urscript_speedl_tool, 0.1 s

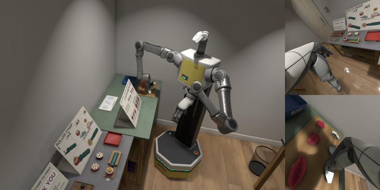R 174 1231 1898, 13 99 -7, 40 1 92, 0, tips 18 43 122, 19 57 124, 7 47 78, -11 43 69. L 323 878 1030, 0 100 0, 72 0 69, 104, tips 9 10 133, 25 -112 135, 6 -113 135, -11 -113 131. Base. Camera 1273, 4 57 82, 100 -8 0

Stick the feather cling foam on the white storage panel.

speedl(in_tool([-0.007, 0.001, -0.054, 0.00, 0.00, 0.00]), a=5) # right
rq_move(254) # right
set_thumb([0.000, 0.000, 0.000]) # right
set_index([0.000, 0.000, 0.000]) # right
set_middle([0.000, 0.000, 0.000]) # right
set_ring([0.000, 0.000, 0.000]) # right
speedl(in_tool([0.000, 0.000, 0.000, 0.00, 0.00, 0.00]), a=5) # left
rq_move(0) # left
set_thumb([0.000, 0.000, 0.000]) # left
set_index([0.000, 0.000, 0.000]) # left
set_middle([0.000, 0.000, 0.000]) # left
set_ring([0.000, 0.000, 0.000]) # left
set_base([0.000, 0.000, 0.00])
